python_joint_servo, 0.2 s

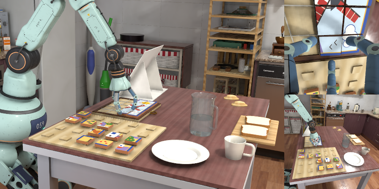R joints -5 16 120 2 23 42, 428 46 42, 18 4 -98, 77 -63 11, 66, tips 0 -41 147, 35 20 147, -35 20 147. Torso joints 176. Base. Camera 852 -1445 527, -22 94 -26, 97 23 4
arm.servo_j([-0.087, 0.278, 2.098, 0.032, 0.396, 0.732])
arm.gripper.move(0.066)
arm.move_thumb(0.000, -0.041, 0.147)
arm.move_index(0.035, 0.020, 0.147)
arm.move_middle(-0.035, 0.020, 0.147)
torso.move(0.176)
base.move(0.000, 0.000, 0.000)

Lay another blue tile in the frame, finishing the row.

arm.servo_j([-0.091, 0.276, 2.047, -0.001, 0.500, 0.774])
arm.move_thumb(0.000, -0.042, 0.147)
arm.move_index(0.036, 0.020, 0.147)
